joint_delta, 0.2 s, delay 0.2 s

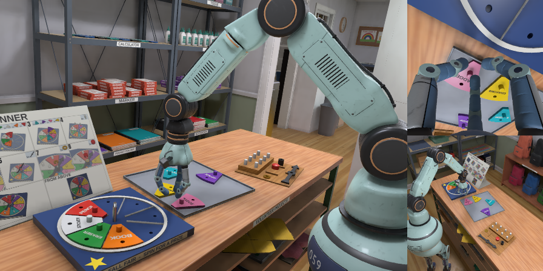R joints 36 36 102 6 38 20, 400 -296 72, 0 1 -100, 50 -87 -1, 24, tips 0 -20 147, 17 10 146, -17 10 146. Torso joints 306. Base. Camera 570 582 502, -26 -93 -27, -97 24 10

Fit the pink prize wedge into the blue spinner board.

R551515521508464433501i499500500m500500500
